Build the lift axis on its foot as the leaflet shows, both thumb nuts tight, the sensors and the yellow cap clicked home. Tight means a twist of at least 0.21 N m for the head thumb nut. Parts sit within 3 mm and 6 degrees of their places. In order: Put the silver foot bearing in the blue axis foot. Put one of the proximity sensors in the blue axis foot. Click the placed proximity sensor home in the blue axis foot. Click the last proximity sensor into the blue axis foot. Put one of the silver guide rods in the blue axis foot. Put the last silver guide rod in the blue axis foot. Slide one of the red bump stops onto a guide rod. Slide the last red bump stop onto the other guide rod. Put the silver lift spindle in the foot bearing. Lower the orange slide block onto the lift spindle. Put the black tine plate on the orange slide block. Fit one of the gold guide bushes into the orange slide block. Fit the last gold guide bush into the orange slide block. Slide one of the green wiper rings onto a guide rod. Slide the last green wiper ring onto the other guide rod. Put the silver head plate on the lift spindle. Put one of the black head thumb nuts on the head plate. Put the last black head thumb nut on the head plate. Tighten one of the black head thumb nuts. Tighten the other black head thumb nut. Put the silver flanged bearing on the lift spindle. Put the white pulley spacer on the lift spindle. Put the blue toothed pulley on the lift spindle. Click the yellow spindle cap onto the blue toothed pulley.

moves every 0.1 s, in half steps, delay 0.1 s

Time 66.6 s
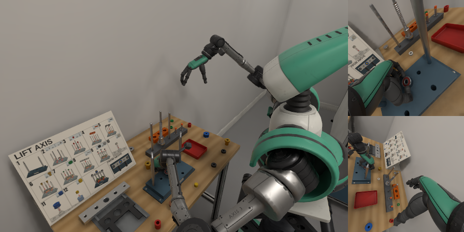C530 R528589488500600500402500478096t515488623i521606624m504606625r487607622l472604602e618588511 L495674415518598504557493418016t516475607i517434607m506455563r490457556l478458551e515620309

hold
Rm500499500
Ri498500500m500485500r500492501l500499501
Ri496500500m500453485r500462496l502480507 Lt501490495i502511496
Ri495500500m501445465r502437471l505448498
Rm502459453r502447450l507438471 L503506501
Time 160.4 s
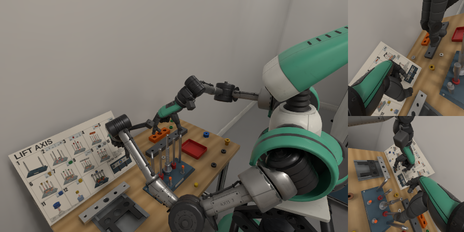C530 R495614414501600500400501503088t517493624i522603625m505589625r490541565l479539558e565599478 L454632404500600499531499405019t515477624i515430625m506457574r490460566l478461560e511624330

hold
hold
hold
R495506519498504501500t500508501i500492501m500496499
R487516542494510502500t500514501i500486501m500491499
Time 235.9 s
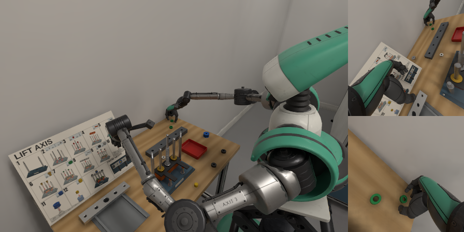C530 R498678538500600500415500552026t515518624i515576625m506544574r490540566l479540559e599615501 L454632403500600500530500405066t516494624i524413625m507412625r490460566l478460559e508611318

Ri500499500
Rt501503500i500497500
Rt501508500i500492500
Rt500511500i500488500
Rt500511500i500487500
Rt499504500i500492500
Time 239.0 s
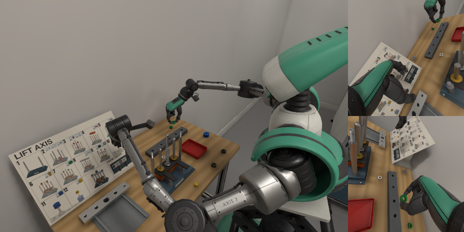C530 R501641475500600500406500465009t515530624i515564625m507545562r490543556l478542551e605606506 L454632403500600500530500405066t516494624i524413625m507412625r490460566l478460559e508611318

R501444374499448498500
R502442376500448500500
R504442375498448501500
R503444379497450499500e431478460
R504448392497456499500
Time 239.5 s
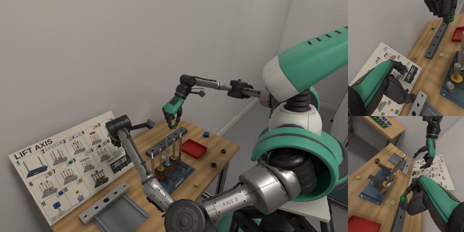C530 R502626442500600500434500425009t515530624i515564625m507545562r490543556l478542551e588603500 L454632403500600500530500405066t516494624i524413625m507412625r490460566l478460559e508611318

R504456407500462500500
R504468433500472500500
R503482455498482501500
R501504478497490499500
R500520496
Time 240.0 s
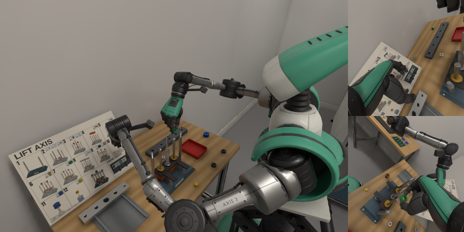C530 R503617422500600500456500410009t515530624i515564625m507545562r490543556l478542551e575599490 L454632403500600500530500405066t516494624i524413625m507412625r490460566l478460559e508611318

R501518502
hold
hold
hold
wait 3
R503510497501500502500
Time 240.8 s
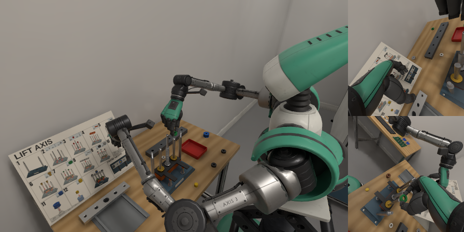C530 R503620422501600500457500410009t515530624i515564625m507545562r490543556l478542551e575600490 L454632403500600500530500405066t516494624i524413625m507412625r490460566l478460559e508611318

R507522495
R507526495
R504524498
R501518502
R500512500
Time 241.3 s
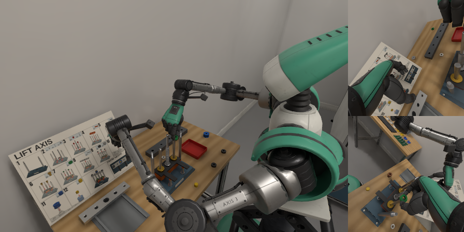C530 R503626422500600500457500410009t515530624i515564625m507545562r490543556l478542551e576603490 L454632403500600500530500405066t516494624i524413625m507412625r490460566l478460559e508611318

R500508500
R500504500
hold
hold
R502504499504502505500
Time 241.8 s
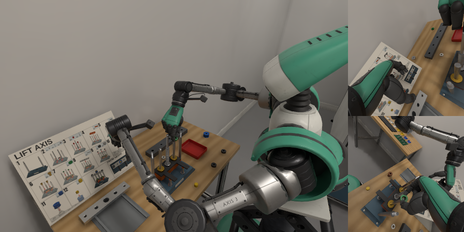C530 R503627422500600500457500410006t515532623i515563625m507545562r490543556l478542551e577604490 L454632403500600500530500405066t516494624i524413625m507412625r490460566l478460559e508611318

R502508499507502512500
R504510498513504525500
R507512497520506537500e526496526
R509516496526508547500e531496528
R508518494530508555500e532502524
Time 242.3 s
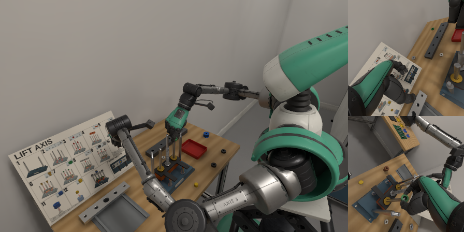C530 R503629422478597513453501412007t514532623i515563625m507545562r490543556l478542551e580603494 L455632403500600500530500405066t516494624i524413625m507412625r490460566l478460559e508611318

R508518494530508557500
R508516494531508554500
R506514493528508547500t502509498i501493499
R504510494522506536500t500503499i501496499
R503514497515502526500t499497501i500500501m500500501r500500501
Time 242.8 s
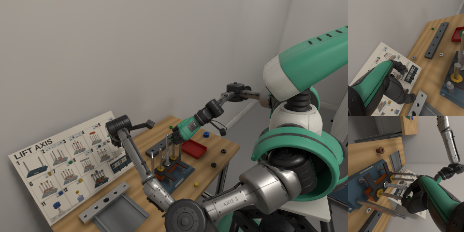C530 R504632421443573537446501416000t516540622i516556623m507545562r490543556l478542551e585606497 L454632403500600500530500405066t516494624i524413625m507412625r490460566l478460559e508611318

R502524499512502519500t499498501m500499503r500499502l501499501
R500550500511502517500t499498502
R497572499511500517500t500499501r500499502l501499502
R498576501507498512500t500501500i500499500m500500502
R498568501505498507500e514532496
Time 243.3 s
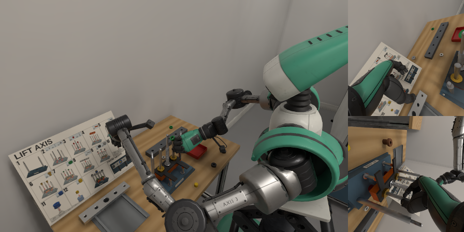C530 R503644421430555546445500417000t515536623i516557624m507544565r490542558l479541553e587615495 L454632403500600500530500405066t516494624i524413625m507412625r490460566l478460559e508611318

R498554501502500504500i500499500e509522496
R496540502501500502500
R498522501i500497499
Rt501505499i500496499m500500499
Rt501503499i500498499
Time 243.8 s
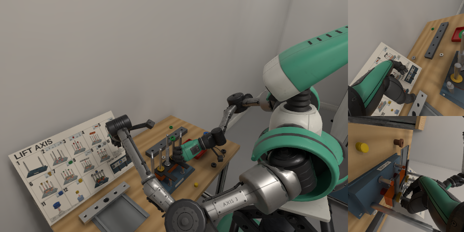C530 R503654421429552547445500416001t515535624i516558625m507544566r490542559l479541553e590621494 L454631403500600500530500405066t516494624i524413625m507412625r490460566l478460559e508611318

Rt501504499i500497499
hold
Rt500501500i500499500
R498498501t500499500i500501500
Rt500499500i500501500
R502496499t500498500i500502500
R514488492t500498500i499503500
R525480483t500494500i499506500m500500502r500500501l500500501
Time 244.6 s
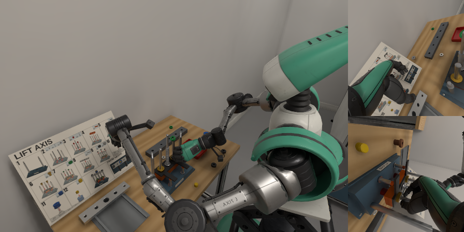C530 R503654421429552547445500416004t515533624i516559625m507544565r490542559l479541553e590621494 L454632403500600500530500405066t516494624i524413625m507412625r490460566l478460559e508611318

R532474478498502496500t500489500i499512500m500501503r500498503l500500503
R536468476494506492500t500490501m500500504r500498504
R537454474488516481500i500507501m499501504l500500503
R536438472480526469500t500497500m500500502r500500502e447486466
R531416470474532459500i500501500m500499504r500500502l500500502e430478453
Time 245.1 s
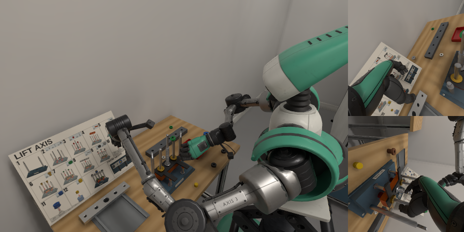C530 R513645415438562548439501421022t515522625i515572625m506545570r490540563l478540557e587621491 L454632404500600500530500405066t516494624i524413625m507412625r490460566l478460559e508611318

R523402473472536453500m500499504r500500502e425474440
R509394481471538451500r500500502e425464436
R495392489471538451500i500501500r500500502l500499501e431432449
R477392497471538451500e442402466
R458396504469538452500l501499501e458388477
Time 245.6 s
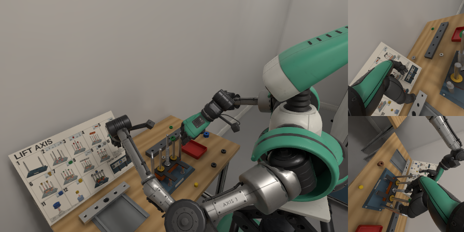C530 R517620410487591540419513443022t515521624i515573625m506544574r490540566l478540559e568611478 L454632403500600500530500405066t516494624i524413625m507412625r490460566l478460559e508611318

R437414516469538452500e474392480
R420436527469536452500e484404478
R412472537470536454500e487424473
R410510544471536456500e486452467
R425546544471536458500e486490467
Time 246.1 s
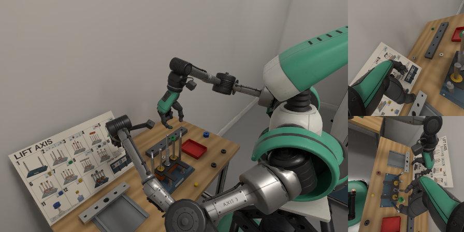C530 R500604415538592510415539465023t515521624i515574625m506544574r490540566l479539560e561585471 L455632403500600500530500405066t516494624i524413625m507412625r490460566l478460559e508611318

R448572541472534460500
R481580532478530464500
R509570522484522472500 L502498499
R522552510490512487500
R524536505
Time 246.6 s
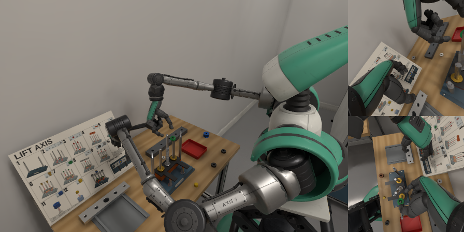C530 R494620422564573478424560476023t515521624i515574625m506544574r490540566l479539560e558589466 L454632403500600500530500405066t516494624i524413625m507412625r490460566l478460559e508611318

R514518503500502500500
hold
hold
R502500499
R502500499
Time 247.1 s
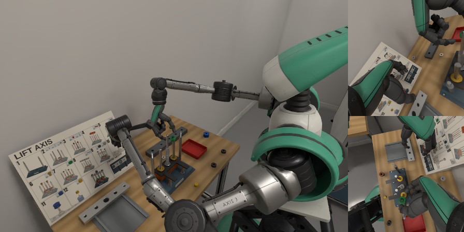C530 R496623422564573477423560476023t515521624i515574625m506544574r490540566l479539560e560594470 L454632403500600500530500405066t516494624i524413625m507412625r490460566l478460559e508611318

hold
hold
R504506500498500501500t501502500i500498500
R509512501496500502500
R510514502496500500500t501507499i501493499m500500498r500501498l500500498
R510514502494500500500t500500501i499500500m500500501r500501500l500499500
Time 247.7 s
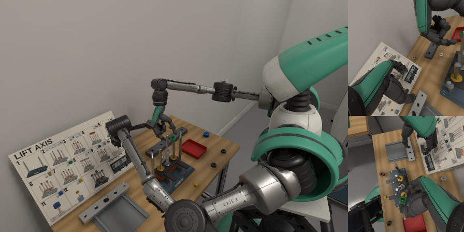C530 R497625422564573476423559475021t515522624i515572625m506544574r490540566l479539560e561596472 L454632403500600500530500405066t516494624i524413625m507412625r490460566l478460559e508611318

R512514502494502502500t500503500i500496500m500500499r500500499l501500500
R510514502496502502500t499498501i499501501m500500501r500500501l500500501
hold
R502502499t500498500
hold
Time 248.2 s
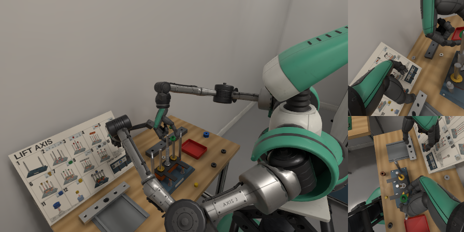C530 R499628423563573473423558474018t515524625i515570626m506543574r490540566l479539559e563599475 L454632403500600500530500405066t516494624i524413625m507412625r490460566l478460559e508611318

hold
Rt500504500i500495500
Rt500510500i500493500
Rt500511500i501493500
Rt500505500i501493500
Rt500501499i501495499
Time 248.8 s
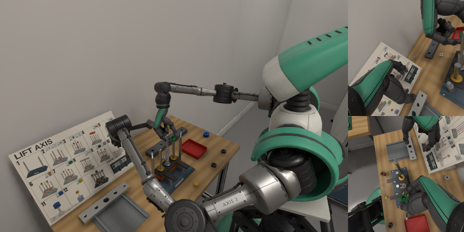C530 R499628422563573473423558474010t515530625i515565626m506543574r490540566l478539560e563599475 L454632403500600500530500405066t516494624i524413625m507412625r490460566l478460559e508611318

Rt500506498i501491497m500500498r500500498l501500499
Rt501511496i501488495m500500497r500500497l501500497
Rt501513496i501489496m500500497
Rm500500497r500500497l501500497
Ri502489497m500500497r500500497
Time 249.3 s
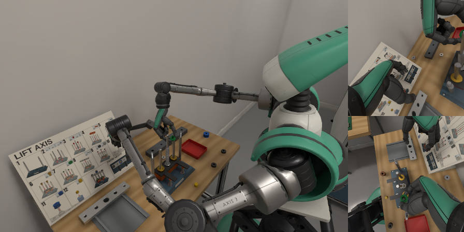C530 R499628422563573473423558474009t515529624i515563625m506544572r490540564l479539557e563599475 L454632403500600500530500405066t516494624i524413625m507412625r490460566l478460559e508611318

Rt501512497m500500497l500500498
Rm500500497r500500497l500500498
hold
R500498500m500500497r500501497l500501498
R500490500498500501500
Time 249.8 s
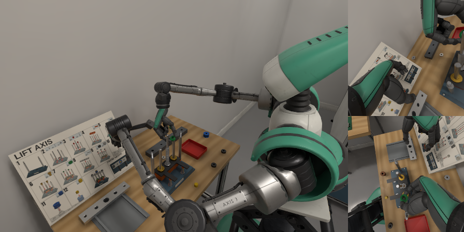C530 R499628422563573473423558474009t515530624i516563625m507544567r490540560l479539554e563599475 L454632403500600500530500405066t516494624i524413625m507412625r490460566l478460559e508611318

R502480499495498504500m500500497r500501498l500501498
R503478501489492515500
R505482502481488527500
R510488504471484538500t502512497m500501499r499501499l500501499e541536550
R513490505464480543500e550546553
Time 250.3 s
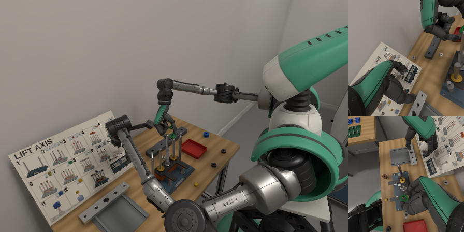C530 R499624422556577470418546466009t515530624i516563625m507544564r490541557l478540552e566601479 L454632403500600500530500405066t516494624i524413625m507412625r490460566l478460559e508611318

R511492506466480543500
R508496503472484536500
R507498501479488526500
R504500500485492517500
R503500501
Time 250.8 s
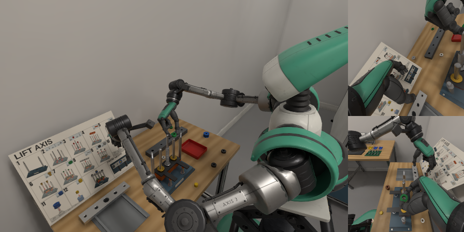C530 R501623423534583455416505446009t516530624i516563625m507545563r490542556l478541551e577612488 L454632403500600500530500405066t516494624i524413625m507412625r490460566l478460559e508611318

hold
hold
R500500500500500500500
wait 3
R500508500
R498518501
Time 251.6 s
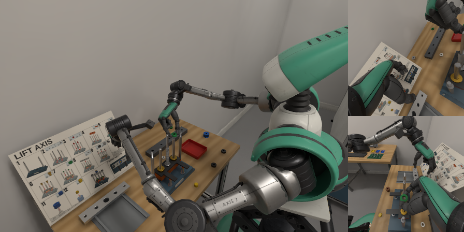C530 R501623423531583453417500444009t516530624i516563625m507545563r490542556l478541551e578614489 L454632403500600500530500405066t516494624i524413625m507412625r490460566l478460559e508611318

R498520501
R500516500
R500512500
R500510500
hold
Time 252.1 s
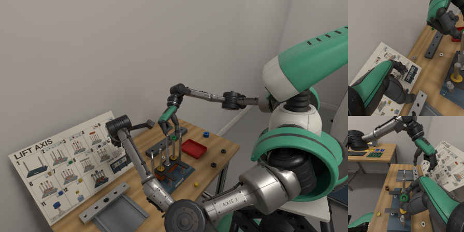C530 R501627423531583453417500444009t516530624i516563625m507545563r490542556l478541551e579616488 L454632403500600500530500405066t516494624i524413625m507412625r490460566l478460559e508611318

hold
hold
R500506500499494498500
R499512498497488497500
R497514499488484492500
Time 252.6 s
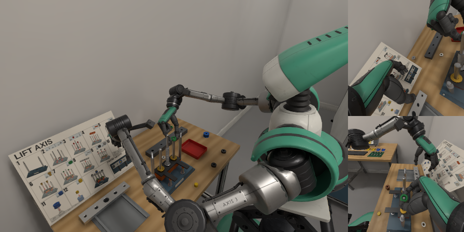C530 R501629423534582454419501442009t516530624i516563625m507545563r490542556l478541551e579616488 L455631403500600500530500405066t516494624i524413625m507412625r490460566l478460559e508611318

R496514502480480484500
R498516501479480481500
R497516499479484481500
R498522501485490485500
R500532500489494489500
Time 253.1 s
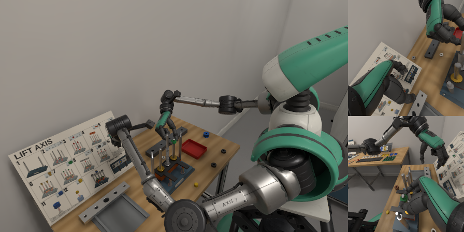C530 R500633423552567448429500430009t516530624i516563625m507545563r490542556l478541551e573618480 L454632403500600500530500405066t516494624i524413625m507412625r490460566l478460559e508611318

R502552499489496489500
R500570500489498489500
R500572500
R502562499498500496500
R502548499
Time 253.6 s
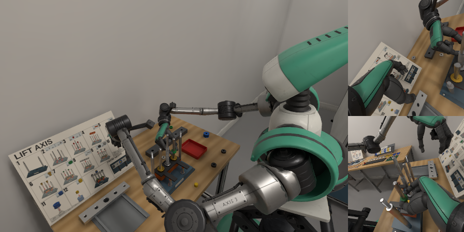C530 R500648423558559444431500428009t516530624i516563625m507545563r490542556l478541551e571623474 L454632403500600500530500405066t516494624i524413625m507412625r490460566l478460559e508611318

R502536499
R502518499
hold
hold
hold
hold
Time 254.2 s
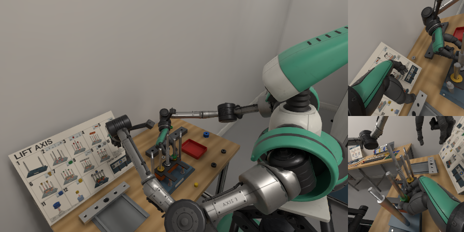C530 R501654423558559444431500428009t516530624i516563625m507545563r490542556l478541551e571625472 L454632403500600500530500405066t516494624i524413625m507412625r490460566l478460559e508611318

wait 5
Rt501506499i501494499
R498496501t501500500i500499500
R492492506t500499500i500501500
R482484514501502502500t500499500i500501500
R474476522t500498500i500502500
R475474523t500497500i500504500m500500501r500500501l500500501
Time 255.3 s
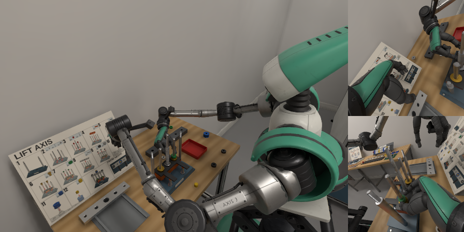C530 R498652425558559443430500429012t516528624i516565626m507545563r490542556l478541551e570623471 L454632403500600500530500405066t516494624i524413625m507412625r490460566l478460559e508611318

R485482515t500496500i500505500m500499505r500500503l500499503
Rt499497500m500498507r500499503
Rt499498500i499502500m500499507r500498507l501498505
Rm500500506r500499505l501500503
R500500504t500498500i500501500m500500502r500500504l500500503 L499500498
